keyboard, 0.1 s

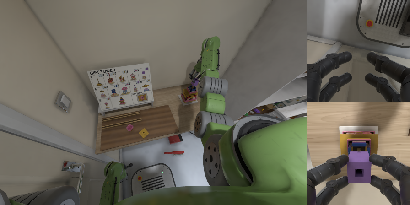R 325 527 610, 0 100 -1, -97 0 -25, 29, tips 19 -21 147, 18 23 147, -18 23 146, -18 -22 146. L -225 931 38, 0 100 0, 43 0 -90, 21, tips 18 18 146, 18 -18 147, -18 -18 147, -18 18 147. Base. Head -14 53. Camera 1622, 0 80 60, 100 0 0

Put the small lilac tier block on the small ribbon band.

R> f6 w1 x15
